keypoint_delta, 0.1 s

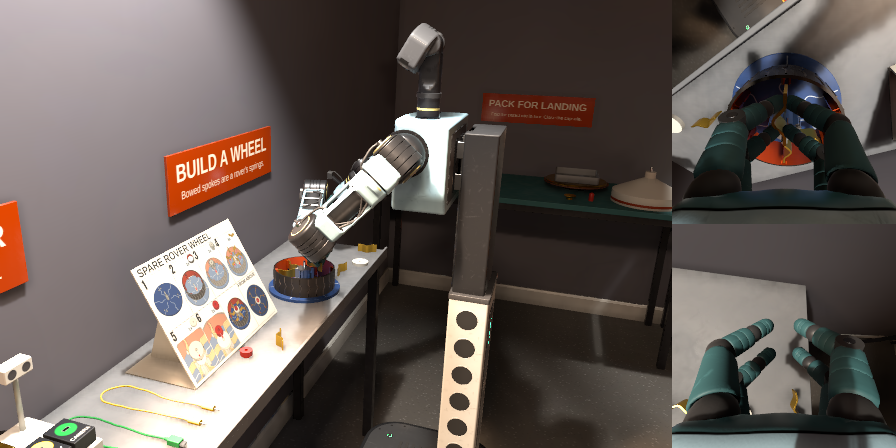R -13 596 2060, -55 74 39, 34 -23 91, 20, tips 19 -18 131, 19 18 131, -19 18 131, -19 -18 131. L -49 651 1688, 1 100 7, -76 5 -65, 0, tips 19 8 130, 19 -6 130, -19 -10 130, -19 6 129. Base. Camera 762, 1 30 95, 100 -2 0

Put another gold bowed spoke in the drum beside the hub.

R500500500t500500500i500501500m500500500r500500500 L501501500499500500499500500t500476485i500535472m500537471r500469478 B500500500
